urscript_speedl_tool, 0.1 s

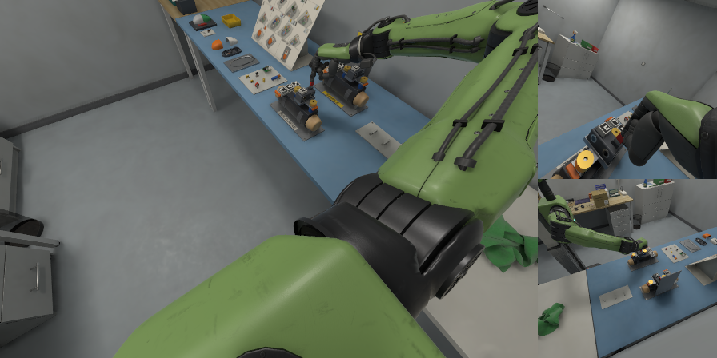R 156 379 607, -32 94 12, -77 -33 54, 0, tips 21 44 80, 17 48 125, 6 44 75, -10 40 66. Base. Camera 563, 0 88 48, 100 0 0

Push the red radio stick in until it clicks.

speedl(in_tool([-0.002, 0.001, 0.012, -0.01, 0.00, 0.06]), a=5)
rq_move(255)
set_thumb([0.000, 0.000, 0.000])
set_index([-0.004, 0.010, -0.002])
set_middle([0.000, 0.000, 0.000])
set_ring([0.000, 0.000, 0.000])
set_base([0.000, 0.000, 0.00])
